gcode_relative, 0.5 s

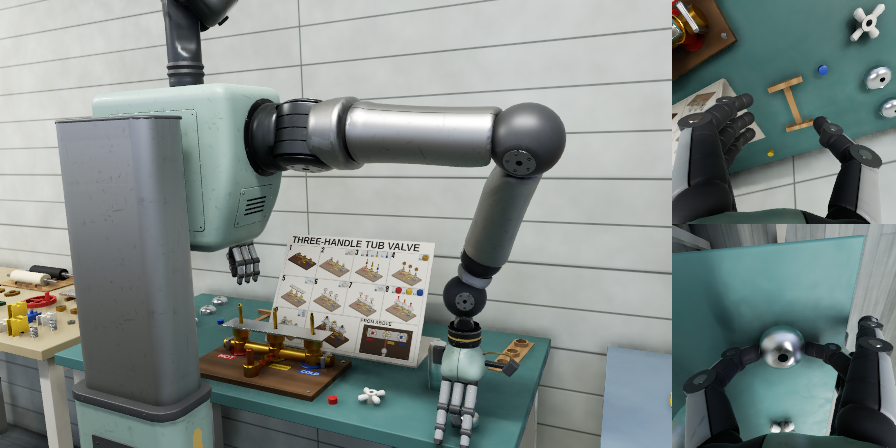R 208 -463 13, -3 -1 -100, -100 1 3, 44, tips 0 -33 134, 23 87 141, 0 28 136, -23 85 142. L 484 238 156, 0 -3 -100, 49 87 -3, 69, tips 0 44 145, 23 -43 146, 0 -43 146, -23 -42 146. Base. Camera -732 -697 545, 88 45 -17, 45 -89 -4

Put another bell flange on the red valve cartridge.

T1 G91 G1 X-0.6 Y0.6 Z34.3 A0.0 B0.0 C0.0 S29.3
T2 G91 G1 X61.0 Y82.5 Z-33.4 A0.2 B-0.1 C19.9 S69.5
